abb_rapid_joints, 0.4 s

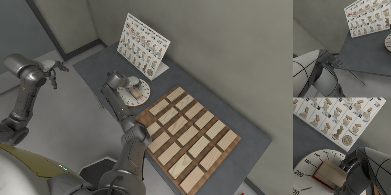R joints 38 -2 -48 65 -9 -85 85, 670 12 758, -1 0 -100, 88 -48 -1, 45, tips 13 19 134, 26 81 135, 7 81 136, -11 47 60. L joints 6 23 -6 140 8 -109 33, 476 337 948, -1 0 -100, -97 -26 1, 104, tips 9 10 133, 25 -112 135, 6 -113 135, -11 -113 131. Torso joints 768. Base. Camera 175 -276 1587, 48 19 -86, 37 -93 1
T_ROB_R: MoveAbsJ [37.6,-1.5,-48.4,64.8,-9.2,-84.7,84.9], vmax, fine, tool0;
T_ROB_R: g_MoveTo 45.4;
T_ROB_R: Set_thumb [13.5,19.4,134.0];
T_ROB_R: Set_index [25.7,80.9,135.4];
T_ROB_R: Set_middle [7.0,81.0,135.5];
T_ROB_R: Set_ring [-10.7,47.1,60.0];
T_ROB_L: MoveAbsJ [5.8,22.9,-5.9,140.2,7.5,-109.3,32.7], vmax, fine, tool0;
T_ROB_L: g_MoveTo 103.7;
T_ROB_L: Set_thumb [8.8,9.9,133.1];
T_ROB_L: Set_index [24.9,-112.5,134.8];
T_ROB_L: Set_middle [6.5,-112.6,135.3];
T_ROB_L: Set_ring [-11.4,-113.3,131.3];
Set_torso [767.7];
Set_base [0.0,0.0,0.0];

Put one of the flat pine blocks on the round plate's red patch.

T_ROB_R: MoveAbsJ [37.6,-1.6,-48.5,64.3,-9.3,-84.2,85.1], vmax, fine, tool0;
T_ROB_R: g_MoveTo 50.2;
T_ROB_R: Set_thumb [13.2,16.6,133.6];
T_ROB_R: Set_index [25.6,84.2,135.5];
T_ROB_R: Set_middle [6.9,84.4,135.7];
Set_base [-0.1,0.0,0.0];
